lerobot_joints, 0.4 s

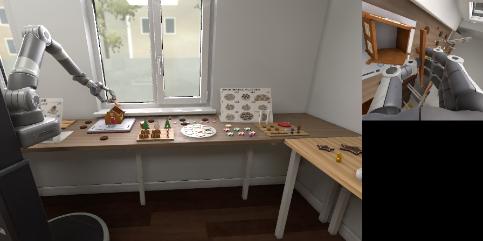R joints -28 34 -9 100 -76 71 91, 664 -3 216, 29 -72 -62, 44 -48 76, 1, tips 0 -14 176, 30 10 178, 0 10 178, -30 10 178. Torso joints 765. Base. Camera -480 -961 505, 90 31 -32, 32 -95 -1
{"j1.pos": -27.9, "j2.pos": 33.9, "j3.pos": -9.3, "j4.pos": 100.1, "j5.pos": -75.7, "j6.pos": 70.8, "j7.pos": 91.0, "grip.pos": 1, "thumb_x.pos": 0.0, "thumb_y.pos": -14.3, "thumb_z.pos": 175.8, "index_x.pos": 30.3, "index_y.pos": 9.8, "index_z.pos": 178.5, "middle_x.pos": 0.0, "middle_y.pos": 10.0, "middle_z.pos": 177.8, "ring_x.pos": -30.3, "ring_y.pos": 9.6, "ring_z.pos": 178.2, "t1.pos": 765.3, "forward.pos": 0.0, "left.pos": 0.0, "turn_left.pos": 0.0}

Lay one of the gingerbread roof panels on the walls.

{"j1.pos": -28.1, "j2.pos": 39.6, "j3.pos": -9.5, "j4.pos": 99.1, "j5.pos": -79.1, "j6.pos": 69.0, "j7.pos": 109.9, "grip.pos": 0, "thumb_x.pos": 0.0, "thumb_y.pos": 4.7, "thumb_z.pos": 167.3, "index_x.pos": 30.3, "index_y.pos": -2.1, "index_z.pos": 173.5, "middle_x.pos": 0.0, "middle_y.pos": 0.0, "middle_z.pos": 172.8, "ring_x.pos": -30.3, "ring_y.pos": -1.2, "ring_z.pos": 173.4, "t1.pos": 765.8, "forward.pos": 0.0, "left.pos": 0.0, "turn_left.pos": 0.0}
